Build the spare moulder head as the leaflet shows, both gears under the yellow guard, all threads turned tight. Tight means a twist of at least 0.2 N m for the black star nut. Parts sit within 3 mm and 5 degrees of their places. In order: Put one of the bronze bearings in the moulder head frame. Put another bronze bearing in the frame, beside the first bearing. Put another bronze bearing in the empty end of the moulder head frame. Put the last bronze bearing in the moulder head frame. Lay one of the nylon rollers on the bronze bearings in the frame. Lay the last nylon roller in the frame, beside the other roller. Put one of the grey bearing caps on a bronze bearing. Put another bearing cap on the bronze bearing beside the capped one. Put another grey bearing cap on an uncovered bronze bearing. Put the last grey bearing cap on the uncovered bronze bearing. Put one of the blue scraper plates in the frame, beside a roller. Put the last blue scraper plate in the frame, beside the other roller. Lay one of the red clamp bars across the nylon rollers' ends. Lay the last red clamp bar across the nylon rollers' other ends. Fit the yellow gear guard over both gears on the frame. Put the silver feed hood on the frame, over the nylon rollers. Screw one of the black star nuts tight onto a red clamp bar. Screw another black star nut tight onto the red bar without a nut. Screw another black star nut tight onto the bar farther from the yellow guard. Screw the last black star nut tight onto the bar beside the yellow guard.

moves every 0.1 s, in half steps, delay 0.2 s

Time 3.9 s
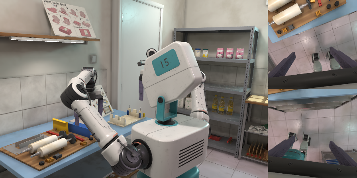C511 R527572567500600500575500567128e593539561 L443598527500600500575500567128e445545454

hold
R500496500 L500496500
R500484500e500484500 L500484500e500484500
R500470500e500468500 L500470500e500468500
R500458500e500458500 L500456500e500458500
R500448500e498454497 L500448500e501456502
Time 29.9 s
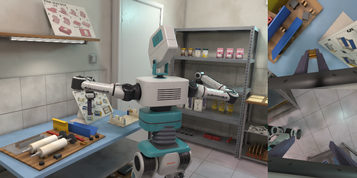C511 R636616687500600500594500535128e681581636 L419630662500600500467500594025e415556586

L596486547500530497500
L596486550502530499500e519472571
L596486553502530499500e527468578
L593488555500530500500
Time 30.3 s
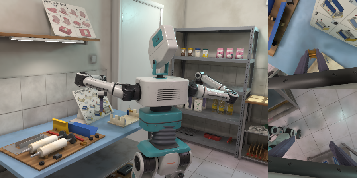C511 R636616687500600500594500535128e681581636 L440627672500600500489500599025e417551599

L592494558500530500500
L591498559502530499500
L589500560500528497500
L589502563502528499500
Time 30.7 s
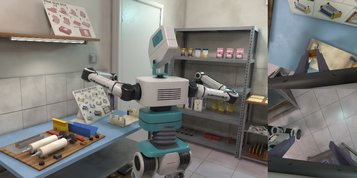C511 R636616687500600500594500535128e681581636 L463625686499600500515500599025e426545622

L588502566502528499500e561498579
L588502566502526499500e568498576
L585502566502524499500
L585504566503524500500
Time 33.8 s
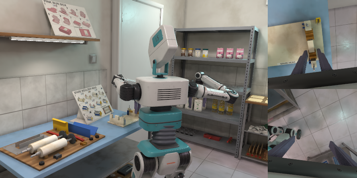C511 R636616687500600500594500535128e681581636 L512644722500600500559500581035e471561661

L498440497500498500500e495460494
L490432493500496500500
L474440479500492500500
L456458466500488500500
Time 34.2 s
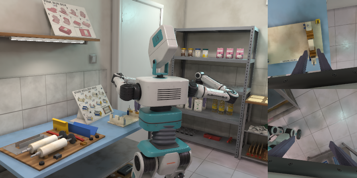C511 R636616687500600500594500535128e681580636 L512636722500600500558500581034e471557660

L440478448500482500500
L426496433500476500500
L422504424499474498500
L422504421497474500500
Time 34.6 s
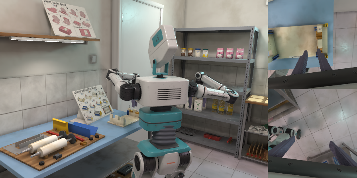C511 R636616687500600500594500535128e681580636 L503627715500600501551499586034e459549654

L425504419498474501500e425486432
L428506416498474501500e430486425
L432506414497472500500e434492420
L432504414497472500500e438498416
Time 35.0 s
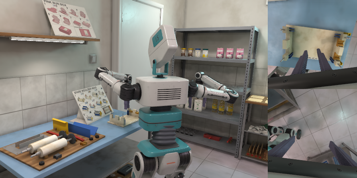C511 R636616687500600500594500535128e681581636 L485628696500600501530499595034e436545636

L432504411498472501500e443502410
L435506409498472501500e449506403
L438506409497472500500
L438504409497472500500
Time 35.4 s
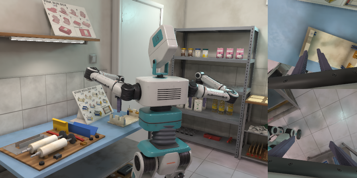C511 R636616687500600500594500535128e681580636 L472629679500600501512499599034e426545621

L439504408498472501500
L441504407498472501500
L440506405498470501500
L438506406498470501500
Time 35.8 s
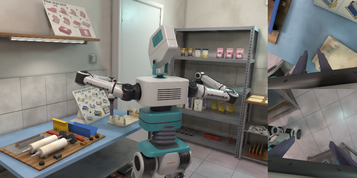C511 R636616687500600500594500535128e681581636 L458630659500600501491499600034e417550597

L440504405498470501500
L440504405496468501500
L440504405496466501500
L439504408498466501500e554582396
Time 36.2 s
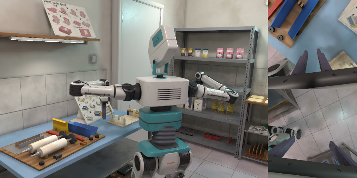C511 R636616687500600500594500535128e681581636 L446631638500600502469499595034e416564568

L440506405498464501500e564570403
L441506404497460500500e569540409
L440504402496458501500e568504415
L441504404497456502500e569482422
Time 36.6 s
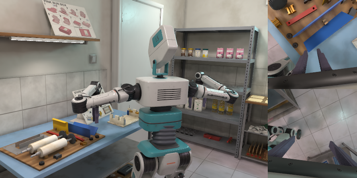C511 R636616687500600500594500535128e681581636 L434632618501600502445499584034e428581544

L446504413497456502500e560466437
L456502430498462501500e549456449
L472500453498474501500e531468471
L489500479498488501500e511484491
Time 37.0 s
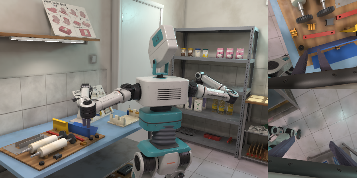C511 R636616687500600500594500535128e681580636 L422633598501600501421500562034e443580527

hold
hold
hold
B500500495
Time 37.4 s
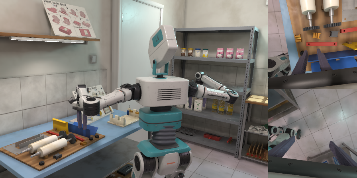C511 R636616687500600500594500535128e681581636 L418633592500600500414500551034e447575523

B500500482
B500500469
R502500499 L500500503 B500500464
R502500499 B500500473
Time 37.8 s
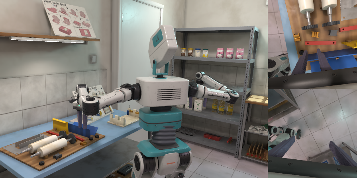C511 R639616684500600500595500532128e682581630 L418633597500600500416500555034e444575529

R500500500 L500500500 B497500489
R498500501 L500500497 B486500500
B470500502
L501498494 B457500501
